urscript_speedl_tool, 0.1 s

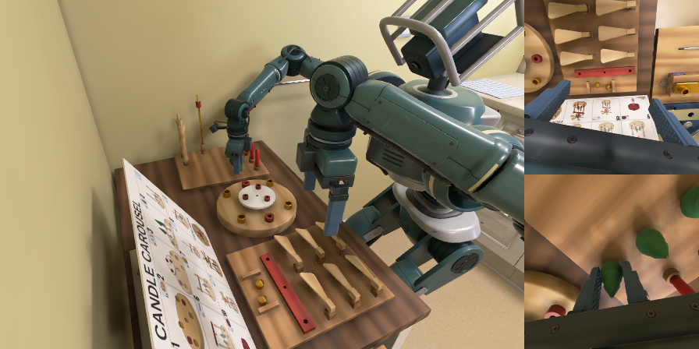R -70 553 871, 0 100 0, 15 0 99, 29. L 105 325 399, 0 100 0, 15 -1 -99, 110. Base. Camera 1388, 1 55 83, 100 -2 0

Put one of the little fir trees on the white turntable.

speedl(in_tool([0.000, 0.000, -0.059, 0.00, 0.00, 0.00]), a=5) # right
rq_move(202) # right
speedl(in_tool([0.000, 0.000, 0.000, 0.00, 0.00, 0.00]), a=5) # left
rq_move(0) # left
set_base([0.000, 0.000, 0.00])
